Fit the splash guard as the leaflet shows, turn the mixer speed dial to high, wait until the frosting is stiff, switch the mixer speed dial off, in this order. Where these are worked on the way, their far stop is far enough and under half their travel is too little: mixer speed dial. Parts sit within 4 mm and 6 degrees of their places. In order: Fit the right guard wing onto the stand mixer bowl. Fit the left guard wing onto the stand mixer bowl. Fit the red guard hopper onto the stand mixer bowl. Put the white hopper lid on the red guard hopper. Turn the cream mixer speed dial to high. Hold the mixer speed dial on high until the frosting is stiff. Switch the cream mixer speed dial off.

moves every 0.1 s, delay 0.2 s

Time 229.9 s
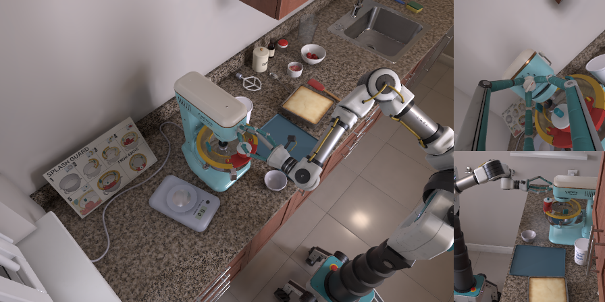C556 R512733427429499570515598516024t500482699i518507699m484507699e613675423

Rt501522492
Rt501522492
Rt501522492
Rt501522492
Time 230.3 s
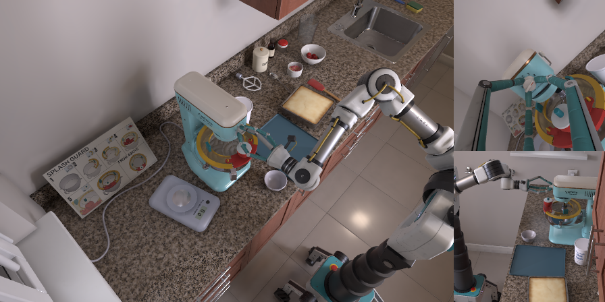C556 R512733427429499570515598516024t500482699i518507699m484507699e613675423

Rt501522492
Rt501522492
Rt501522492
Rt501522492
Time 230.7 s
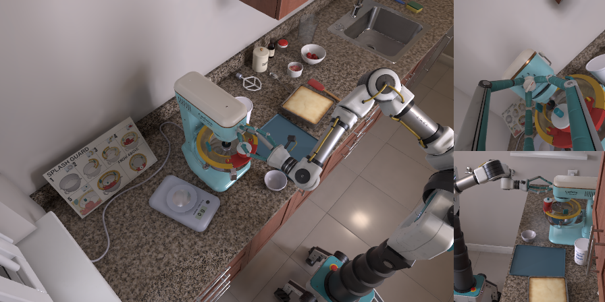C556 R512733427429499570515598516024t500482699i518507699m484507699e613675423

Rt501522492
Rt501522492
Rt501522492
Rt501522492
